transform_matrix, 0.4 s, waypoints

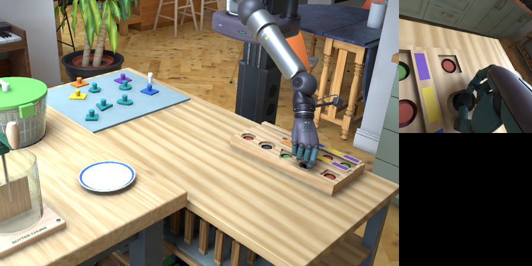R 481 643 36, 1 0 -100, 70 71 1, 11, tips 18 28 106, 18 64 108, 6 44 64, -10 42 57, -21 41 52. Base. Camera 1579 1261 751, -64 -62 -46, -71 70 4
matrix: -0.709 0.705 0.007 0.481 0.705 0.709 0.001 0.643 -0.004 0.006 -1.000 0.036; gripper: 0.011; thumb: 0.018 0.028 0.106; index: 0.018 0.064 0.108; middle: 0.006 0.044 0.064; ring: -0.010 0.042 0.057; little: -0.021 0.041 0.052
base: 0.000 0.000 0.000

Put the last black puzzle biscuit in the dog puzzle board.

matrix: -0.710 0.705 0.007 0.481 0.705 0.710 0.001 0.643 -0.004 0.006 -1.000 0.036; gripper: 0.020; thumb: 0.018 0.021 0.107; index: 0.017 0.072 0.107; middle: 0.006 0.044 0.066; ring: -0.010 0.042 0.059; little: -0.021 0.041 0.053
